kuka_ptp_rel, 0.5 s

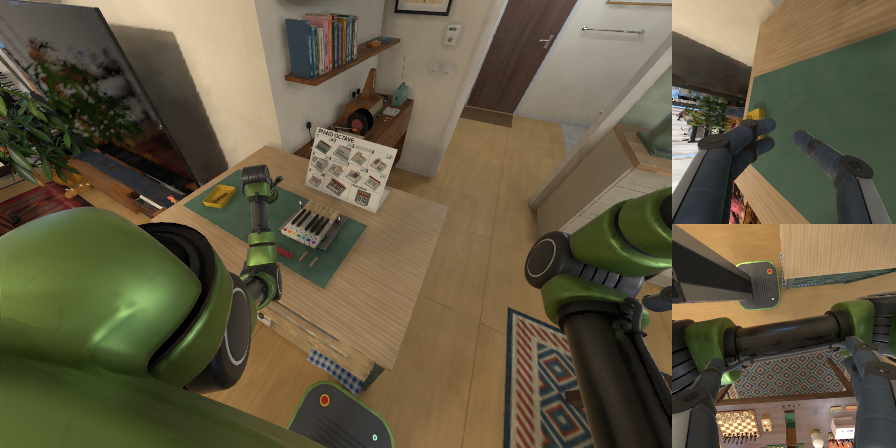R joints -3 76 130 -2 114 1, 270 -206 1447, 0 0 -100, 100 0 0, 126, tips 0 -75 146, 12 74 147, -12 74 147. L joints 40 30 88 6 -98 39, 586 683 1037, 38 72 -58, 6 -64 -76, 18, tips 0 18 145, 12 -17 146, -12 -17 146. Torso joints 659. Base. Head 30 48. Camera 103 41 1663, 58 33 -75, 50 -87 0

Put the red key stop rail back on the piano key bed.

L: PTP_REL {A1 5.32, A2 -0.70, A3 1.21, A4 8.06, A5 1.06, A6 31.96}
L: GRIP(18.5)
